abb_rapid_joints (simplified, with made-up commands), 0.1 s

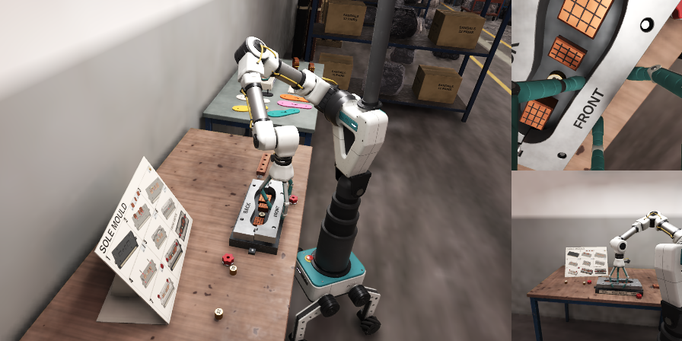R joints 126 8 -122 109 -65 57 118, 379 80 65, 0 0 -100, -84 54 0, 59, tips 0 -21 196, 37 23 200, -37 23 200. Torso joints 284. Base. Camera 876 993 900, -34 -77 -55, -93 36 7
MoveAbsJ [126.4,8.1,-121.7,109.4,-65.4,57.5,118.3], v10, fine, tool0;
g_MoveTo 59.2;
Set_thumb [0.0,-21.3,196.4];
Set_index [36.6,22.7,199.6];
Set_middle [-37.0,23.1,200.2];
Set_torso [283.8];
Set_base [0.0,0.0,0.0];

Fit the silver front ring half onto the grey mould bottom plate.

MoveAbsJ [125.9,7.7,-122.1,109.5,-66.2,56.9,118.9], v40, fine, tool0;
g_MoveTo 44.8;
Set_thumb [0.0,6.8,185.7];
Set_index [29.1,1.0,196.3];
Set_middle [-28.5,0.3,197.0];
Set_base [0.0,-0.2,0.0];
